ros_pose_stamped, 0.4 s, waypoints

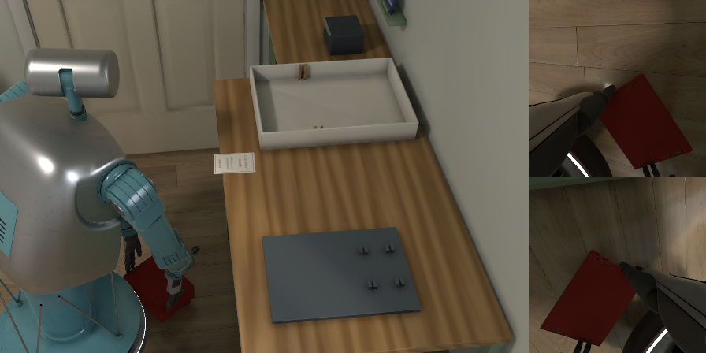R 340 -45 181, 0 84 -55, -32 -52 -79, 29, tips 56 104 75, 26 143 96, 5 153 102. L 341 40 182, 0 -84 -54, 31 -51 80, 30, tips 55 -104 74, 27 -145 95, 4 -154 102. Base. Camera -345 -1144 2049, 51 46 -73, 68 -73 1
right_pose: {position: {x: 0.3399, y: -0.0454, z: 0.1811}, orientation: {x: -0.868, y: 0.143, z: 0.078, w: 0.469}}
right_gripper: {position: 0.0294}
right_thumb: {thumb_x: 0.0556, thumb_y: 0.1037, thumb_z: 0.0747}
right_index: {index_x: 0.0265, index_y: 0.1431, index_z: 0.0964}
right_middle: {middle_x: 0.0047, middle_y: 0.1531, middle_z: 0.1021}
left_pose: {position: {x: 0.3415, y: 0.0398, z: 0.1818}, orientation: {x: 0.866, y: 0.137, z: -0.073, w: 0.475}}
left_gripper: {position: 0.0305}
left_thumb: {thumb_x: 0.0551, thumb_y: -0.1041, thumb_z: 0.0741}
left_index: {index_x: 0.0274, index_y: -0.1454, index_z: 0.0949}
left_middle: {middle_x: 0.0044, middle_y: -0.1537, middle_z: 0.1016}
base: {forward: 0.0000, left: 0.0000, turn_left: 0.000}

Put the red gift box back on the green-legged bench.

right_pose: {position: {x: 0.3488, y: -0.0414, z: 0.1863}, orientation: {x: -0.862, y: 0.153, z: 0.094, w: 0.474}}
right_gripper: {position: 0.0256}
right_thumb: {thumb_x: 0.0557, thumb_y: 0.1041, thumb_z: 0.0750}
right_index: {index_x: 0.0265, index_y: 0.1438, index_z: 0.0959}
right_middle: {middle_x: 0.0034, middle_y: 0.1454, middle_z: 0.1099}
left_pose: {position: {x: 0.3491, y: 0.0364, z: 0.1870}, orientation: {x: 0.861, y: 0.149, z: -0.088, w: 0.479}}
left_gripper: {position: 0.0155}
left_thumb: {thumb_x: 0.0552, thumb_y: -0.1036, thumb_z: 0.0749}
left_index: {index_x: 0.0274, index_y: -0.1451, index_z: 0.0955}
left_middle: {middle_x: 0.0032, middle_y: -0.1457, middle_z: 0.1101}
base: {forward: 0.0001, left: 0.0001, turn_left: 0.000}
